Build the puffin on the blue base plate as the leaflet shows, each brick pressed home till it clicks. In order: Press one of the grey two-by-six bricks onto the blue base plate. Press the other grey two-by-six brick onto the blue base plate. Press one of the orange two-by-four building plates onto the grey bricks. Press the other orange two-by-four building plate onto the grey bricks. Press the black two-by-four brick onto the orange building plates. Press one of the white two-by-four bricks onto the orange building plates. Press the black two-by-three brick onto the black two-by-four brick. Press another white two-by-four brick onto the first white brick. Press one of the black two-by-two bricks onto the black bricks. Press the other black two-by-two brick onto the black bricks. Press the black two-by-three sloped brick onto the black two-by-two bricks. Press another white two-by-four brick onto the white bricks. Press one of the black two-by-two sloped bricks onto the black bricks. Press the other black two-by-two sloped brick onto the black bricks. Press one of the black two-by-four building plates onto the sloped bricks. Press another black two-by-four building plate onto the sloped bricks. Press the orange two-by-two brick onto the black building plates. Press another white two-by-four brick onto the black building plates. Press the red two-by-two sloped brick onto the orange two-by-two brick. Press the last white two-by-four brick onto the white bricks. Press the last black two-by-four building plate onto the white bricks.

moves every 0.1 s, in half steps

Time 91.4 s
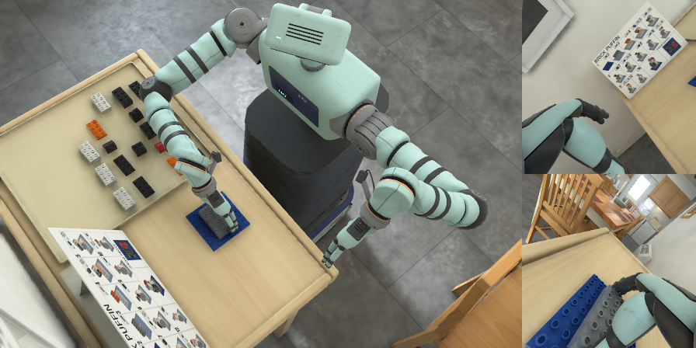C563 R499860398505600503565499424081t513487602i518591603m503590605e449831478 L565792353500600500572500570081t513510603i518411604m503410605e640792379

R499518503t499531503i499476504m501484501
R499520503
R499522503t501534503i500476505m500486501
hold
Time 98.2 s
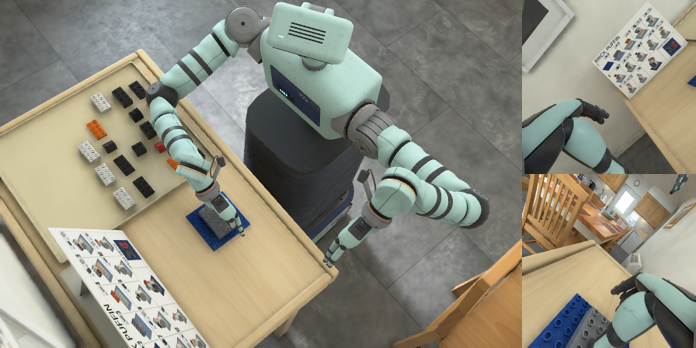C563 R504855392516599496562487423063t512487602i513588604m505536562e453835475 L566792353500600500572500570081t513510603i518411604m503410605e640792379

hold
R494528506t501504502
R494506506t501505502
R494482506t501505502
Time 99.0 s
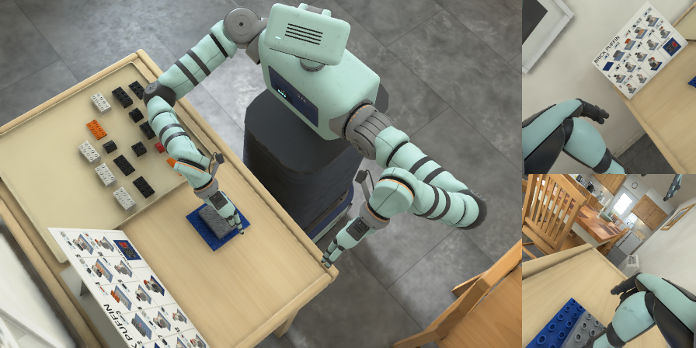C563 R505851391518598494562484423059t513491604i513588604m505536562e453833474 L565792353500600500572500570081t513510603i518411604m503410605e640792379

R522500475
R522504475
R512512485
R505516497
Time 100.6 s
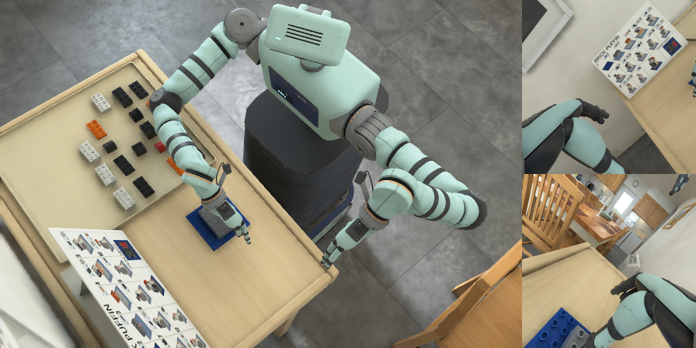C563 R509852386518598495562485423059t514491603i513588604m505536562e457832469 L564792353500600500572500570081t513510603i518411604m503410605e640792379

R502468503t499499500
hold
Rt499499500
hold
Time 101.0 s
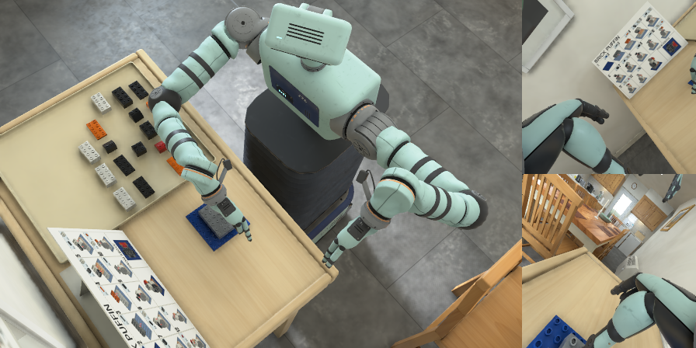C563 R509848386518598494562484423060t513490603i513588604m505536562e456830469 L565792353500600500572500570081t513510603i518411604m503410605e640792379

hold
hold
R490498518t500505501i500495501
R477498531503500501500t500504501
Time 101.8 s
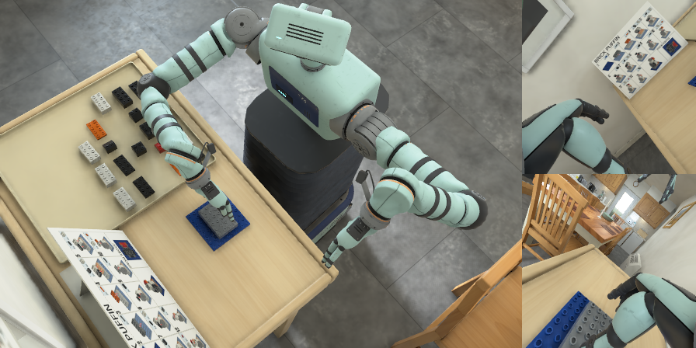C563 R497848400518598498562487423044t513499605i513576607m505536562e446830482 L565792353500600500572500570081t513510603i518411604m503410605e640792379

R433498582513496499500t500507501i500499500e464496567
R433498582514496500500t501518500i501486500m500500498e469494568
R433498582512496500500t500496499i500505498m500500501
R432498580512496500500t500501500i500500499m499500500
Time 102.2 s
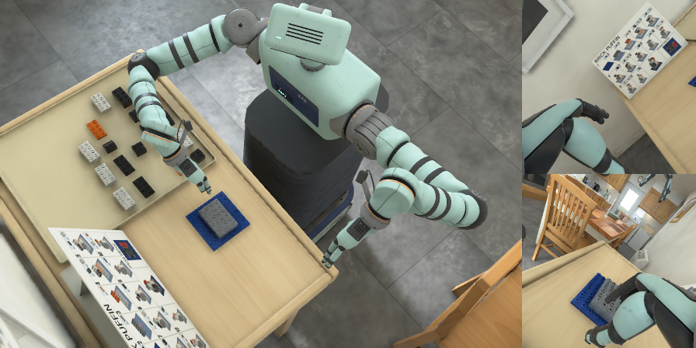C563 R482848417519598507564493424029t514511606i513568608m506536561e439829498 L565792353500600500572500570081t513510603i518411604m503410605e640792379

R432500580513496499500t499487497i499513497m500500502
R434500576512498500500i500507498
R446510564509498499500t500493498
R461520548507498500500i500502499
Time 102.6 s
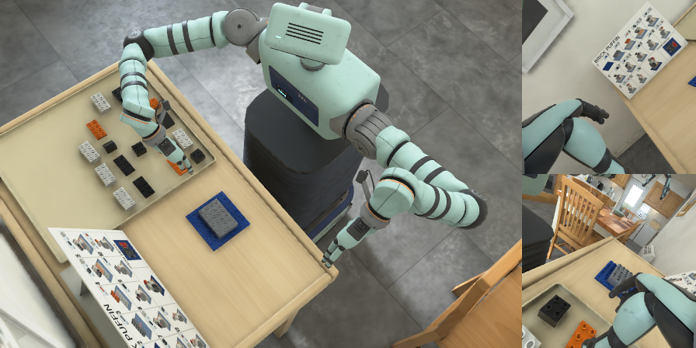C563 R468850434519597514565498424046t513499603i513580605m506536563e435826514 L565792353500600500572500570081t513510603i518411604m503410605e640792379

R477526528
R491524512
R498514504
hold
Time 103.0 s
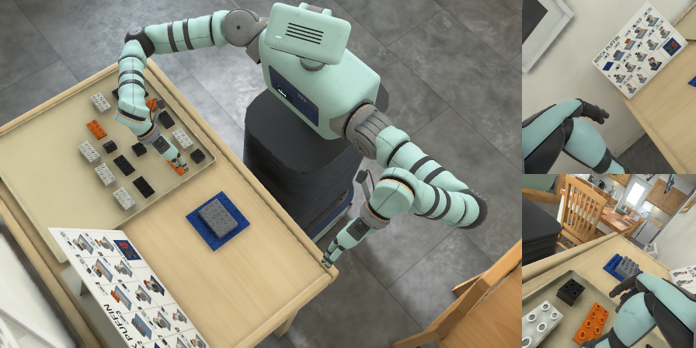C563 R465855437519597516566500425048t513498603i513581604m506536563e436828517 L565792353500600500572500570081t513510603i518411604m503410605e640792379

hold
hold
hold
R501508502
R501520502500498500500
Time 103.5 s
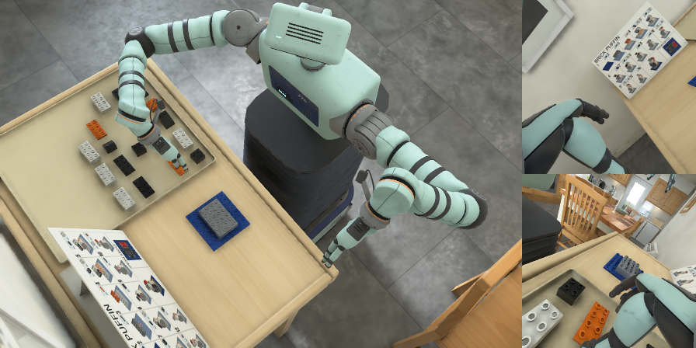C563 R465856437519597516566500425048t513498603i513581604m506536563e436828517 L565792353500600500572500570081t513510603i518411604m503410605e640792379

R501528502
R501530502
R501524502
R501516502
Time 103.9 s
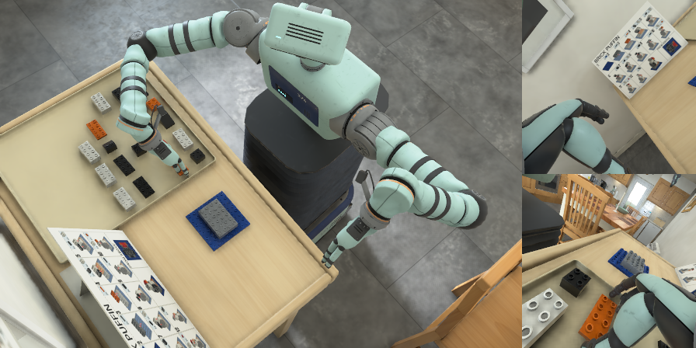C563 R465862437519597516566500425048t513498603i513581604m506536563e437832517 L565792353500600500572500570081t513510603i518411604m503410605e640792379

hold
R500506504
Rt499501500
hold
Rt499502499i500497497
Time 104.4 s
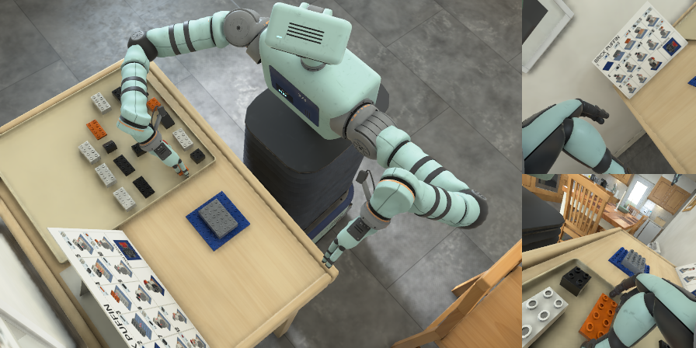C563 R465862437518597517566501425049t513498603i513581604m506536563e437832517 L565792353500600500572500570081t513510603i518411604m503410605e640792379

Rt499505494i500494494
hold
R501506502t499506494i500496494
Rt499506494i500497496
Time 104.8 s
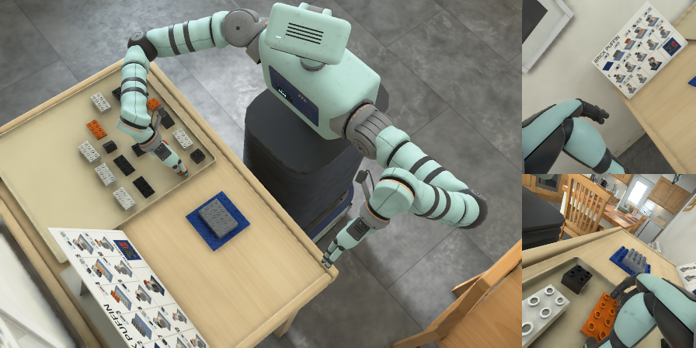C563 R465864437518597517566501425041t514502597i513575598m506536563e437832517 L565792353500600500572500570081t513510603i518411604m503410605e640792379

Rt499506501i500495501m500500499
Rm500500498
Rt500506501i501493500m500500497
Rt500507498
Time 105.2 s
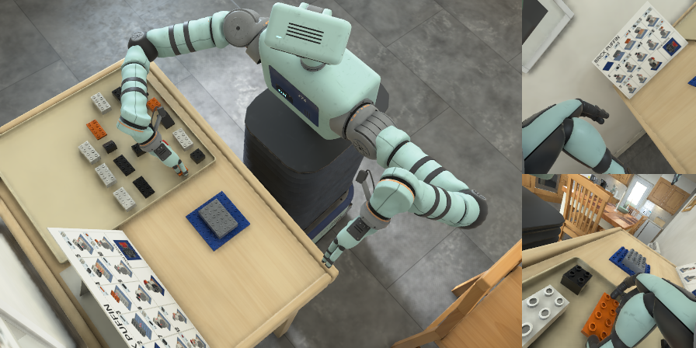C563 R465863437518597516566500425039t513504597i513574598m506537561e437833517 L565792353500600500572500570081t513510603i518411604m503410605e640792379

Ri501493498m500500498
hold
R502498503
R502486503
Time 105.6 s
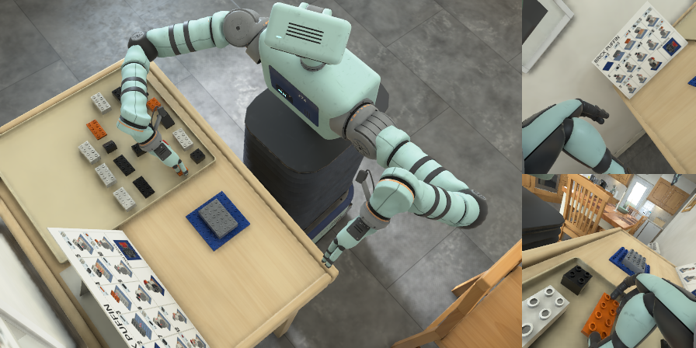C563 R465863437519597516566500425036t513506595i513572596m506537559e437833517 L565792353500600500572500570081t513510603i518411604m503410605e640792379

R502470499
R509448488502500499500t500507500i500494499m500500498
R520436471
R537454446501502497500t501509500i500492499
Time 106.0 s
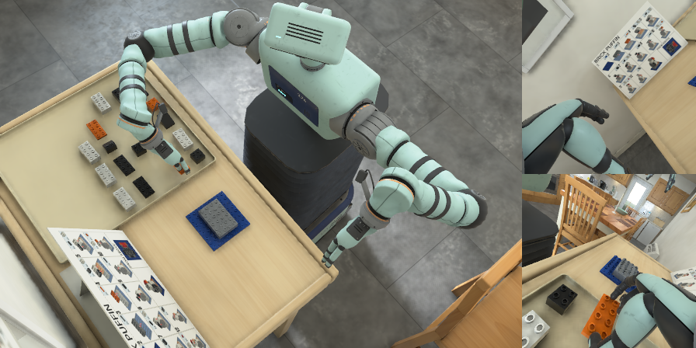C563 R468852432519597517566500425036t513506596i513572596m506537557e436827513 L565792353500600500572500570081t513510603i518411604m503410605e640792379

R549478423501502497500
R554488412501502497500t501510499i501490498m500501498
R557492413501502497500
R558494415501504497500t500512498i501488498e536504407
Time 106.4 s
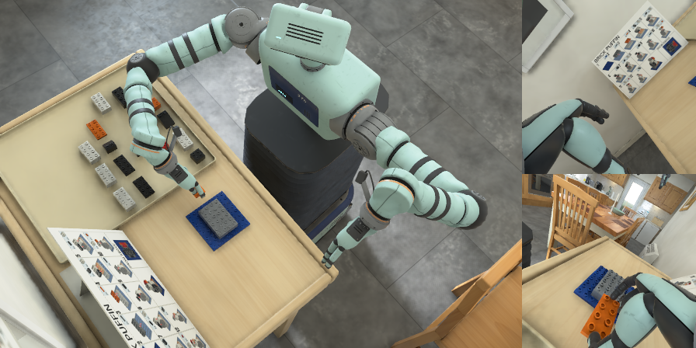C563 R480850412522596519565500424036t513506596i513572596m506537555e440826493 L565792353500600500572500570081t513510603i518411604m503410605e640792379

R554496417e541504411
R546504429500502500500t500513498i501487498m500500499
R536512445
R522518467497502499500t500515498i502485497m500500498
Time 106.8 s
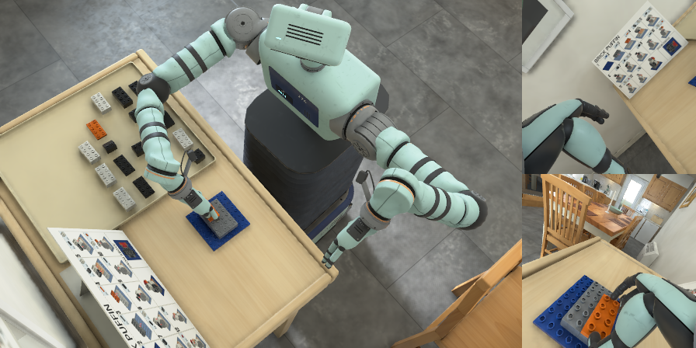C563 R489852397522595520565501424036t513506596i512572596m506538554e448826476 L565792353500600500572500570081t513510603i518411604m503410605e640792379

R510522489
R502514499
hold
hold
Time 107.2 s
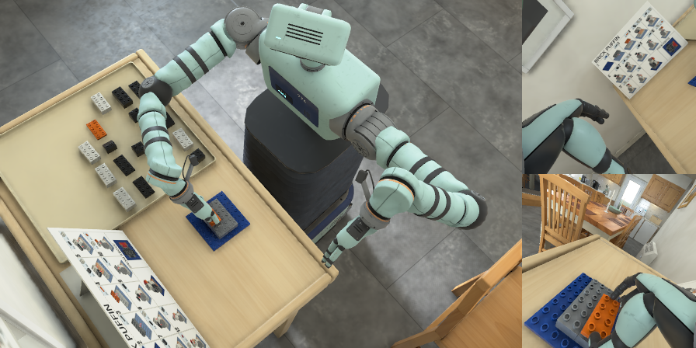C563 R490855396523595519564500423036t513506596i513572596m506538553e450828475 L565792353500600500572500570081t513510603i518411604m503410605e640792379

R502496503
hold
R499498503502500499500
R498502501506498491500
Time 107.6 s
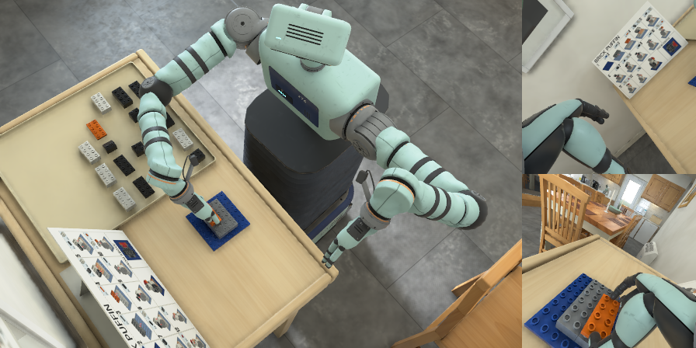C563 R490855396524595520564500423036t513506596i513572596m506538553e450828475 L565792353500600500572500570081t513510603i518411604m503410605e640792379

R498506501509498485500
R499508503506500487500
R499506503
R499502503502500499500
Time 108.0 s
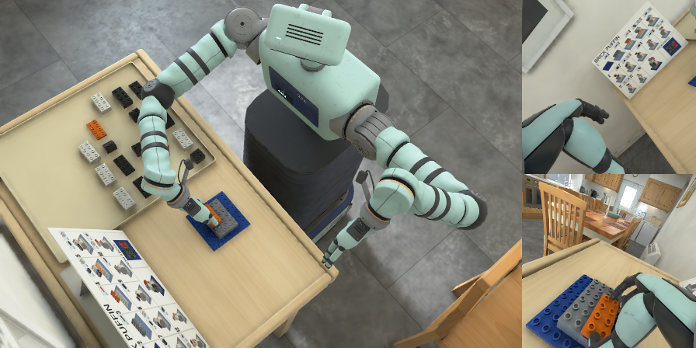C563 R490857396531592524564498424036t513506596i513572596m506538553e451829474 L565792353500600500572500570081t513510603i518411604m503410605e640792379

hold
hold
R502506503
R502512503
R500518504
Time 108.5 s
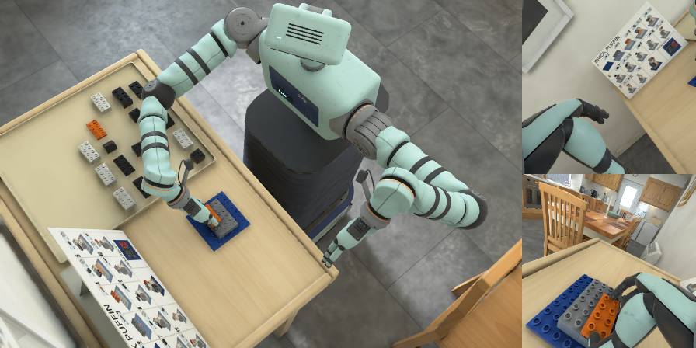C563 R490857396531592525565499424036t513506595i513572596m506538553e452829473 L565792353500600500572500570081t513510603i518411604m503410605e640792379

R500524504
R500528504
R500526504
R500526504
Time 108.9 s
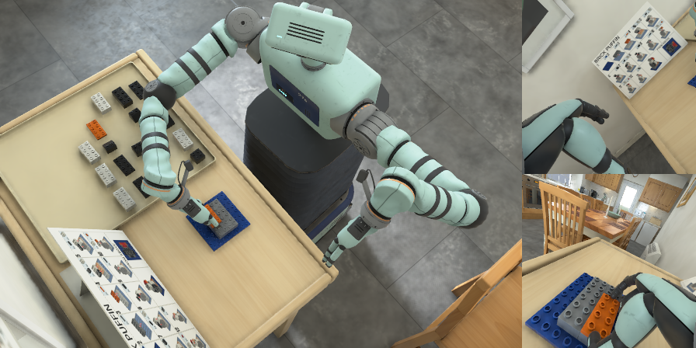C563 R490858396531592524565498424037t515506594i514572595m506538553e452830473 L565792354500600500572500570081t513510603i518411604m503410605e640792379

hold
R502518503501500502500
R502510503
R500504504
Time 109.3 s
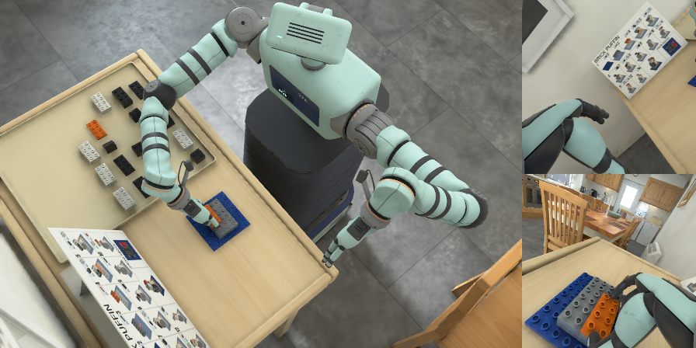C563 R490858396531592524565499424037t515505594i514572595m506538553e452830473 L565792353500600500572500570081t513510603i518411604m503410605e640792379

R500498504
hold
hold
R500498504t500511499i501489498
R500496504t500504500i500496500
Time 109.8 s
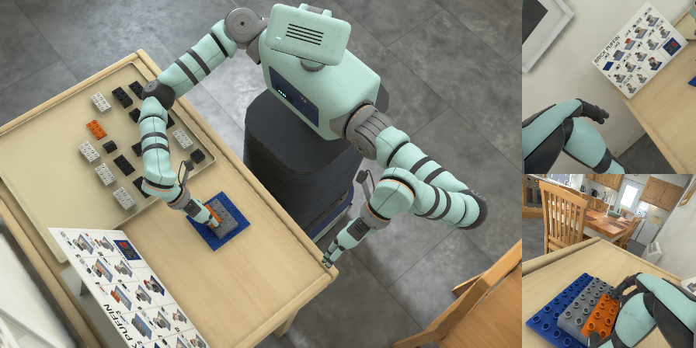C563 R490858396530592525565499424036t514506595i513572596m506538553e452830473 L565792353500600500572500570081t513510603i518411604m503410605e640792379

R500494504t500499501i500500501
R502490503t500498502i500501502
R502482503t499498503i500502503
R499474503t500496505i500506507m500499503
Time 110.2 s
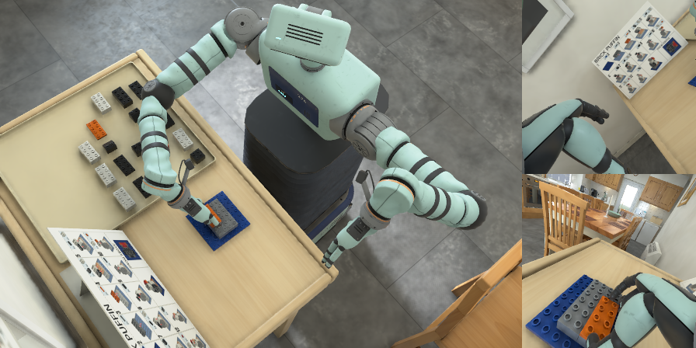C563 R490856396530592525565499424039t514504597i513573598m506538553e451829473 L565792353500600500572500570081t513510603i518411604m503410605e640792379

R499468503t500495507i500504507m500500505
R499466503t500496505i500504504m500500505
R499472503i500502501m500500505
R501480502t500499500m500500504
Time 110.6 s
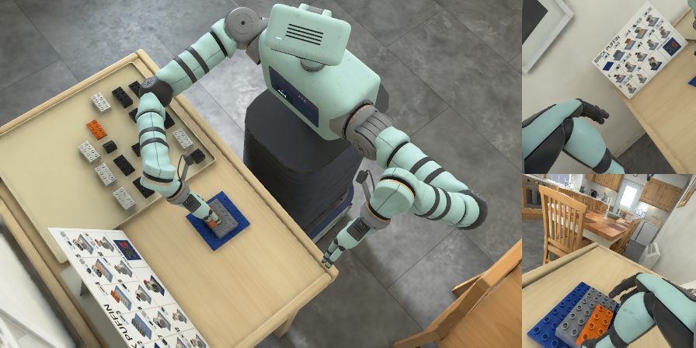C563 R490850396530592525565499424046t513499604i513579604m506537559e450825473 L565792353500600500572500570081t513510603i518411604m503410605e640792379

Rm500500503
R500496504
hold
hold
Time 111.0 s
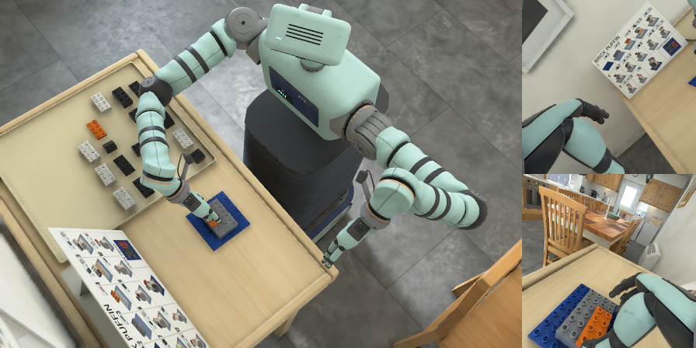C563 R490849396530592525565499424047t513499603i513580604m506537562e450824473 L565792353500600500572500570081t513510603i518411604m503410605e640792379

R501494502 L500494504
R502482503m500500501e508488497 L503482505e502484503
R500466504498500501500e514470500 L504466507498500501500e508464509
R500456504e522456501 L503458508e510448513
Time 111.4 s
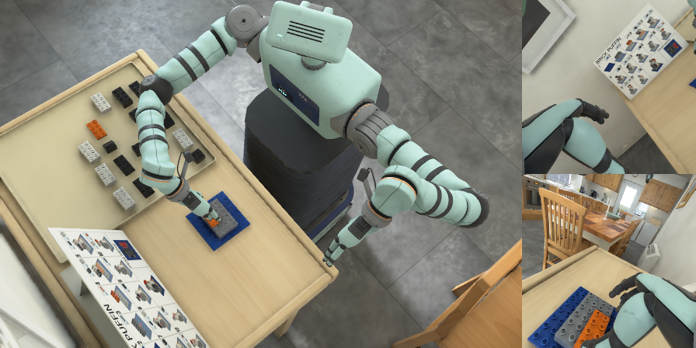C563 R490845396530592524565499424047t513499603i513580604m506537562e451821473 L565788353500600500572501570081t513510603i518411604m503410605e641789380

R503460505e525458499 L501462506e510446513
R500478504e522474498 L499474503e505458509
R498496501502500499500e514494496 L496492498502500499500
hold
